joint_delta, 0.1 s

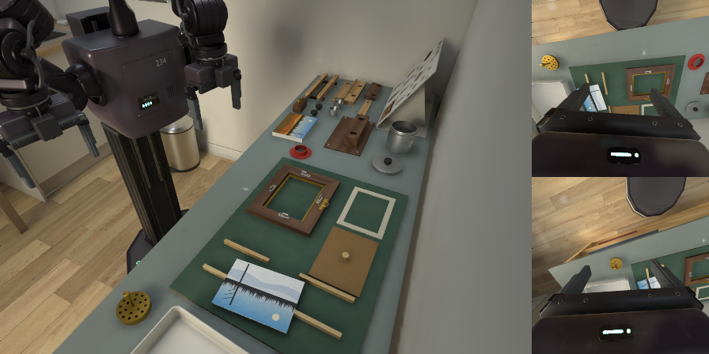R joints 11 142 11 118 -81 56 123, 346 -352 331, 0 1 -100, 0 100 1, 110. L joints 163 -5 -137 90 -27 72 -163, 444 -39 340, 0 0 -100, 0 100 0, 110. Torso joints 654. Base. Camera 955 -467 690, -50 58 -64, 77 64 -2

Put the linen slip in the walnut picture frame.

R504501504505498502504500 L504506501508500497500500 B521481475
